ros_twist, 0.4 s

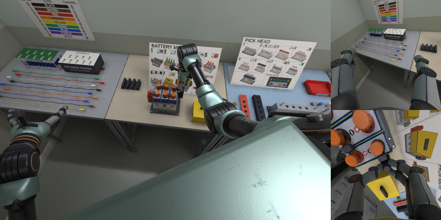R 573 -323 151, 0 -1 -100, 62 -79 1, 7, tips 0 -13 145, 12 12 145, -12 10 145. L 529 283 348, 93 4 -37, -5 -97 -25, 126, tips 0 75 145, 12 -74 147, -12 -74 147. Base. Camera 113 -25 801, 48 -20 -86, -39 -92 0

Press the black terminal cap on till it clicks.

right_twist: {linear: {x: 0.001, y: -0.001, z: 0.015}, angular: {x: 0.00, y: 0.00, z: 0.00}}
right_gripper: {position: 0.000}
right_thumb: {thumb_x: 0.000, thumb_y: 0.000, thumb_z: 0.000}
right_index: {index_x: 0.000, index_y: 0.000, index_z: 0.000}
right_middle: {middle_x: 0.000, middle_y: 0.000, middle_z: 0.000}
left_twist: {linear: {x: 0.001, y: -0.001, z: 0.000}, angular: {x: 0.00, y: 0.00, z: 0.00}}
left_gripper: {position: 0.126}
left_thumb: {thumb_x: 0.000, thumb_y: 0.000, thumb_z: 0.000}
left_index: {index_x: 0.000, index_y: 0.000, index_z: 0.000}
left_middle: {middle_x: 0.000, middle_y: 0.000, middle_z: 0.000}
cmd_vel: {linear: {x: 0.000, y: 0.000}, angular: {z: 0.000}}
